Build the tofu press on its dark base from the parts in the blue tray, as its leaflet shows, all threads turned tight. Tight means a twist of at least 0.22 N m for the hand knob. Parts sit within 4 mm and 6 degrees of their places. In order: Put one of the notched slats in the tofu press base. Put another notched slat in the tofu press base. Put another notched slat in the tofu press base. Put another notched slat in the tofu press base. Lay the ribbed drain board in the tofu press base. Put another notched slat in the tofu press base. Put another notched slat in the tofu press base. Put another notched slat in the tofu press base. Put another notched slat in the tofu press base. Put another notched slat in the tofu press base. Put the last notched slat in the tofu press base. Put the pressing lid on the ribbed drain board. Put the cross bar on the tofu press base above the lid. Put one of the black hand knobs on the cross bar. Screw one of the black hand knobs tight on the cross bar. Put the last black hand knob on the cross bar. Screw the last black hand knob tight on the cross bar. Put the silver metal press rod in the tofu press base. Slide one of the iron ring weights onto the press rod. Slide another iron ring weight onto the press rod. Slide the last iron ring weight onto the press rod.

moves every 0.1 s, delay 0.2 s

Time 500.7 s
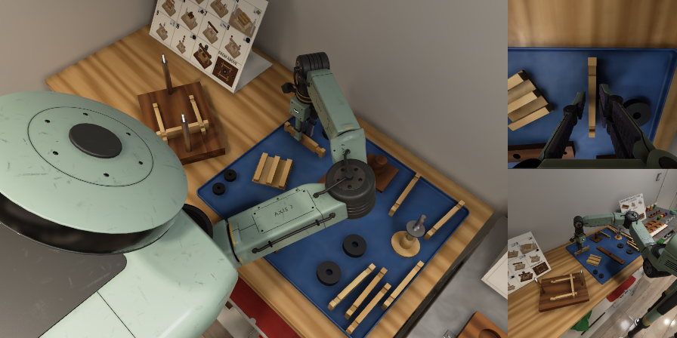C555 R540750459500600500571500571023e552686369

hold
hold
hold
R500500500500500500477
hold
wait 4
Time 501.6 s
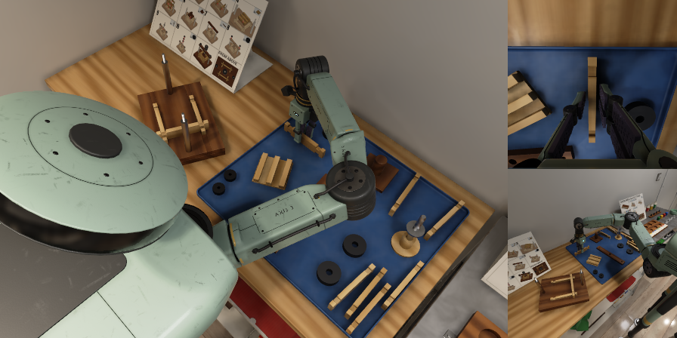C555 R540752459500600500571500571023e552687369

hold
hold
hold
hold
R500497500
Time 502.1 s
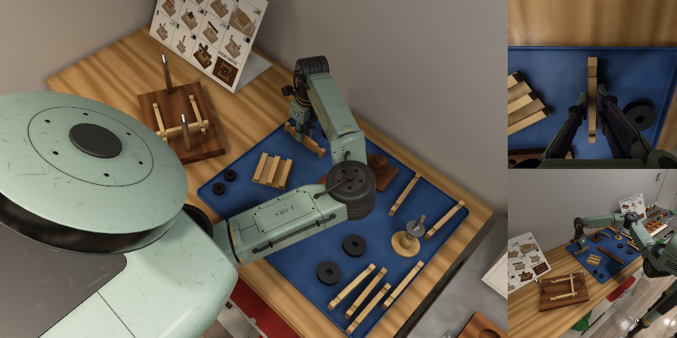C555 R540752459500600500571500571011e552687369

R499485500
R495472501500499500500
R484468504500495500500
R472473507500490500500
R460483510499486500500
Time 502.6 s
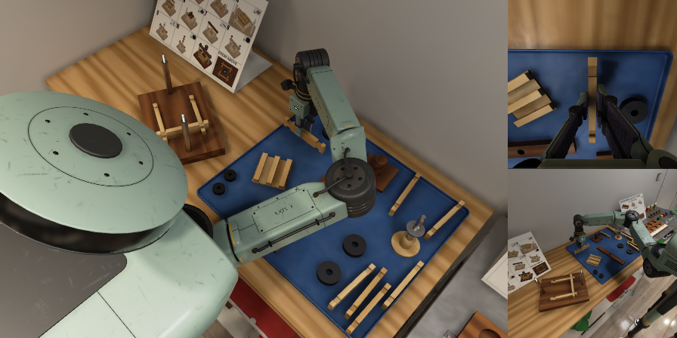C555 R538744459500600500570500571011e552684369

R452489512499484500500
R448492513500484500500
R448492513500483500500
R447491513500483501500
R449491512500483501500
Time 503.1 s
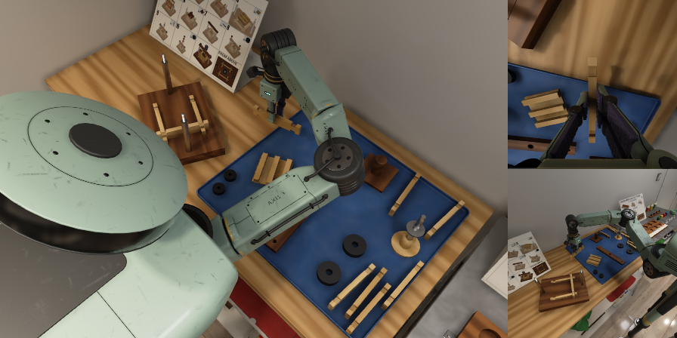C555 R515736465500600500549500587011e546679378

R449492512500483500500
R448492513500483500500
R447492513500483500500
R448492513501483501500
R448493513501483501500
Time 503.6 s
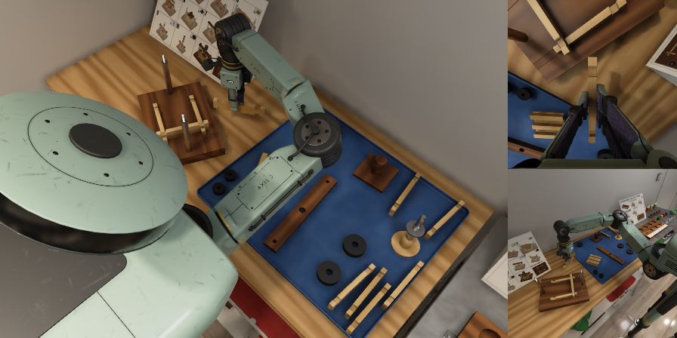C555 R491732471500600499523501597011e536678393

R448493513500483500500
R447493513500483500500
R448494513501483500500
R451495512501484500500
R455499511500485500500
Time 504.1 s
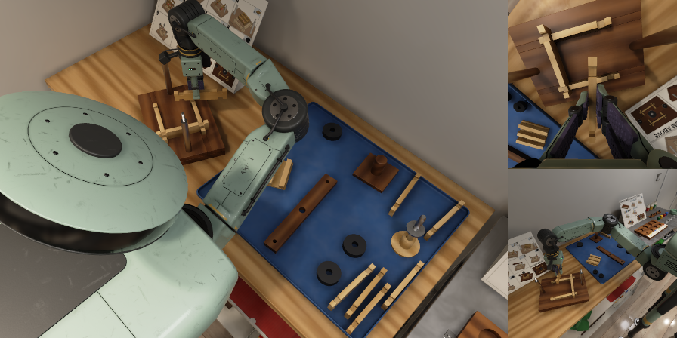C555 R460728478500600499489501599011e521677409

R465510508500488501500
R477521505501492501500
R489527503
R496526501500499500500
R499517500
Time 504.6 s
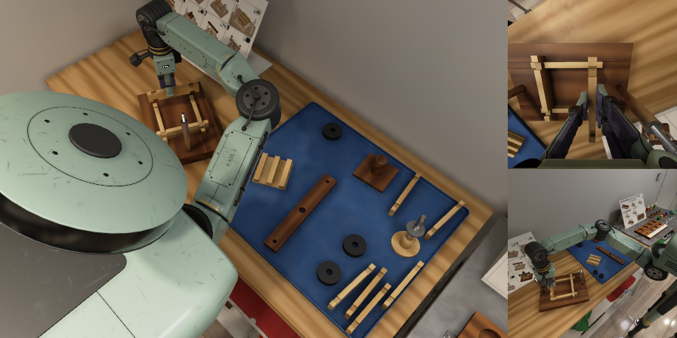C555 R442733482500600500468500595011e506680418

hold
hold
R501499500
hold
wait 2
R500499501
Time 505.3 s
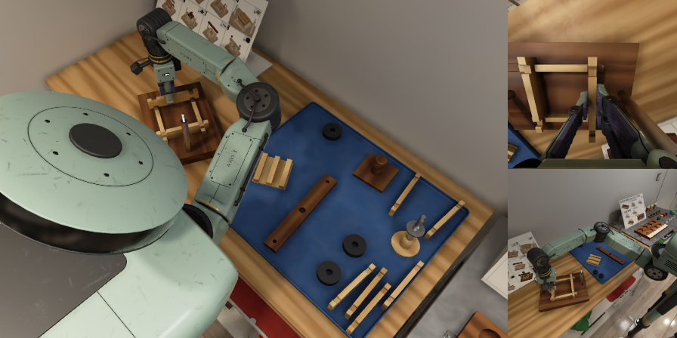C555 R442739482500600500468500595011e507684419

hold
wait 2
R501503499
R501506499
R500507499
R499506500
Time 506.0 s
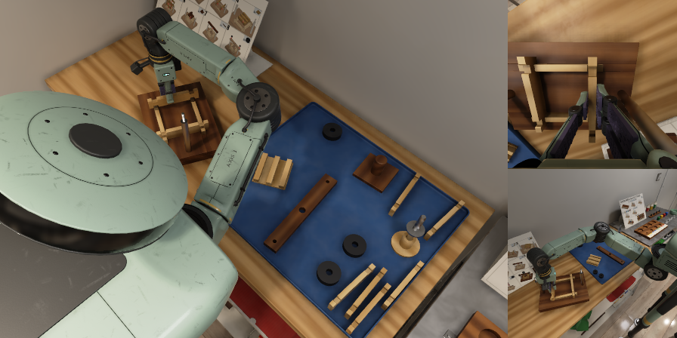C555 R442739482500600500468500595011e507684420

R500506500
R500507500
R500507500
R500506500
R500504500
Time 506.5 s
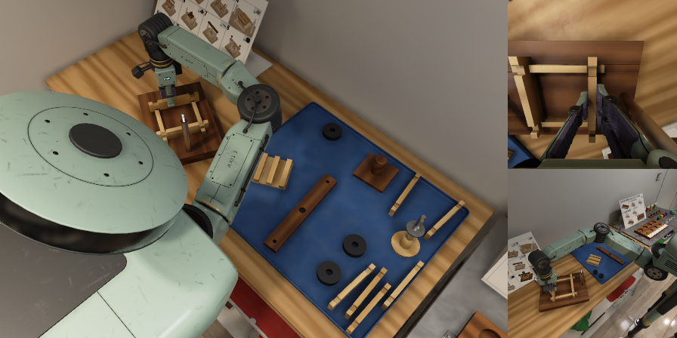C555 R442743482500600500468500595011e507685420

hold
R500501500
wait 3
R500500500501500500512
hold
R500500500500500500500
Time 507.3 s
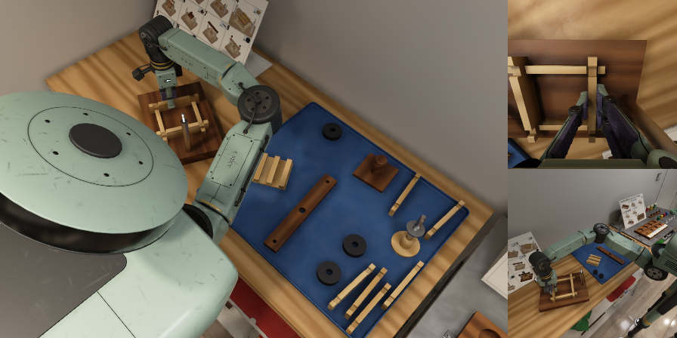C555 R442744482500600500468500595011e507686420

hold
hold
hold
R500491500
R500476500
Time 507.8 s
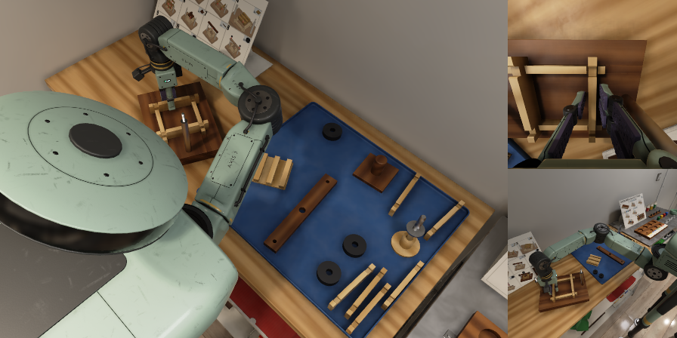C555 R442744482500600500468500595023e508686420

R502465498500499500500
R505460496500498500500
R514468491500495500500
R525481483500491500500
R536493475500488499500
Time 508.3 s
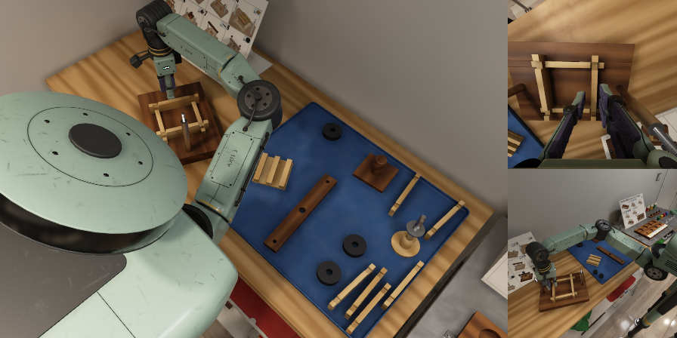C555 R443730481500600500466500594023e507680418

R543498470499485500500
R544500469499484500500
R545502469499484500500
R545502469499484500500
R546502468499484500500
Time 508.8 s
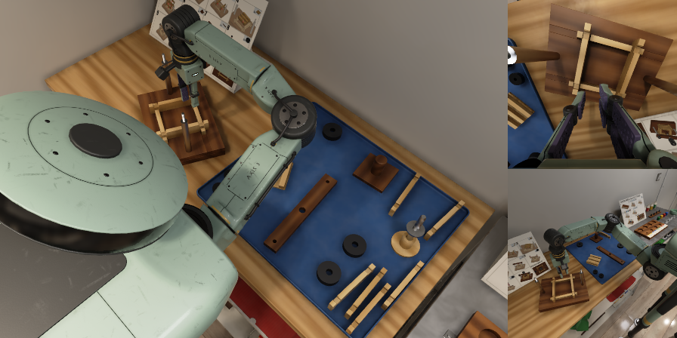C555 R463726468500600501444499583023e525678406

R546504468499484499500
R544508469499484499500
R544512469499484500500
R544515470499484500500
R544517470499484499500e523514456
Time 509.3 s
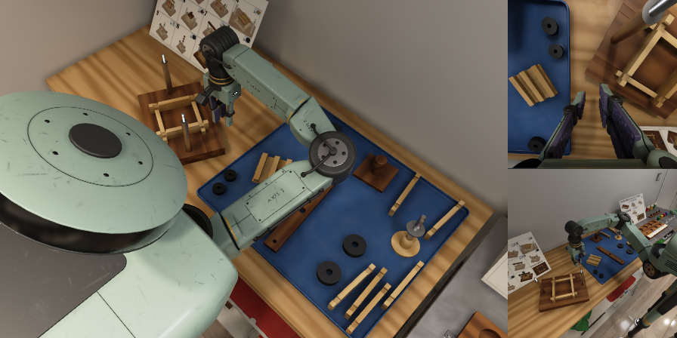C555 R486729452500600501423499563023e543683386

R542518471499485499500e518501451
R541518471499486500500e515502451
R540517472499486500500e513510455
R535517476499487500500
R527517481500490499500
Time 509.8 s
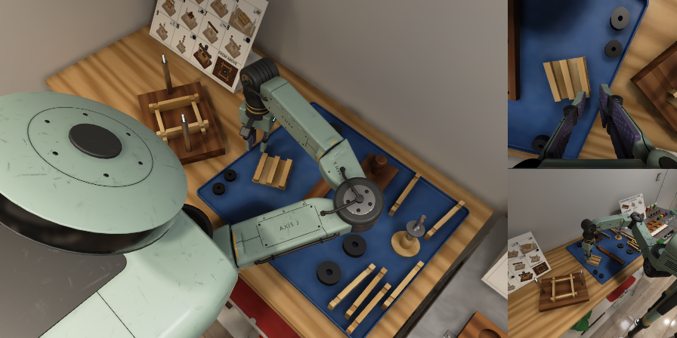C555 R508737436500600501408499540023e555689361

R516513488500494499500
R507507495
hold
hold
hold
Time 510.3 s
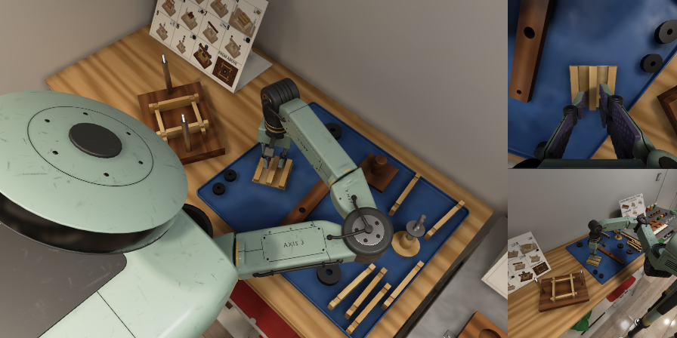C555 R518744429500600501404500528023e558695348

R500505500
R499511501
R499517501500501500500
R500518501
R501515500
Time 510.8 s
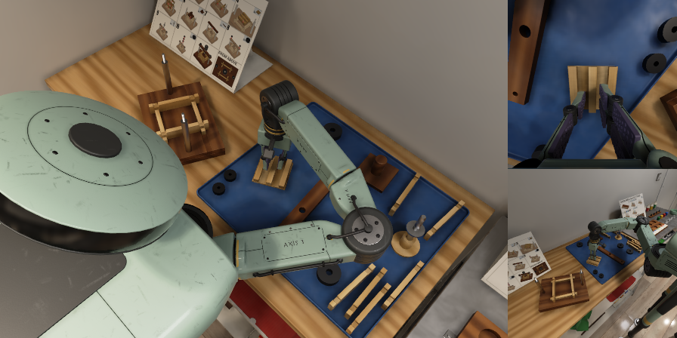C555 R518747429500600500404500529023e558696349

R500510500
hold
R500502500
hold
hold
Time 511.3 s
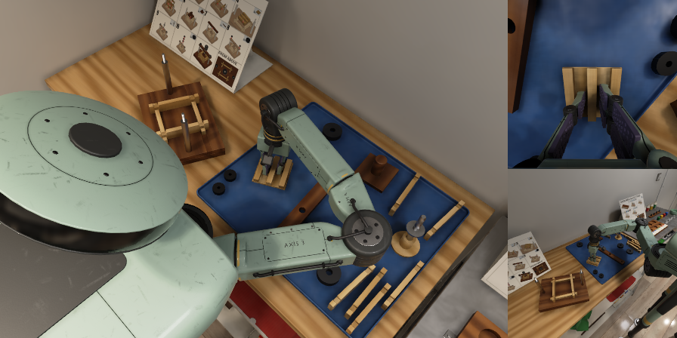C555 R518753430500600500404500529023e559699349

R500500500500500500477
hold
hold
hold
hold
hold
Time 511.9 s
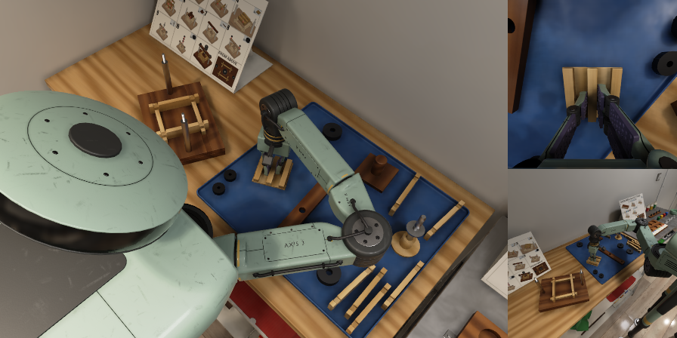C555 R518753430500600500404500529015e559699349

hold
hold
R500497500
R498483502500499500500
R495469507500498500500
